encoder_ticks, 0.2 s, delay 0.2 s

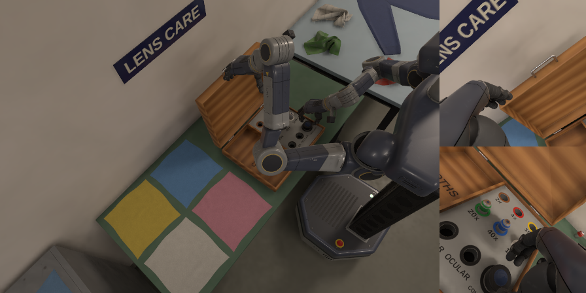R joints 29 48 -95 121 16 -92 67, 370 -4 88, -1 2 -100, 97 26 -1, 39, tips 16 20 124, 23 74 125, 6 75 125, -10 40 65, -21 39 58. L joints 38 103 -36 78 66 -116 29, 519 244 486, 0 0 -100, -100 0 0, 96, tips 15 12 123, 21 -106 124, 4 -106 125, -13 -107 122, -28 -104 102. Torso joints 576. Base. Camera 104 732 1224, 39 -29 -87, -75 -66 -11
2381,2598,967,3421,2234,1000,2812,39,16,20,124,23,74,125,6,75,125,-10,40,65,-21,39,58,2485,3223,1642,2935,2794,733,2376,96,15,12,123,21,-106,124,4,-106,125,-13,-107,122,-28,-104,102,576,0,0,2048

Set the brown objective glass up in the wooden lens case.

2370,2656,1081,3425,2325,946,2784,44,15,18,124,23,76,125,6,76,125,-10,40,66,-21,39,60,2485,3224,1642,2934,2794,733,2375,96,15,12,123,21,-106,124,4,-106,125,-13,-107,122,-28,-104,102,576,0,0,2048
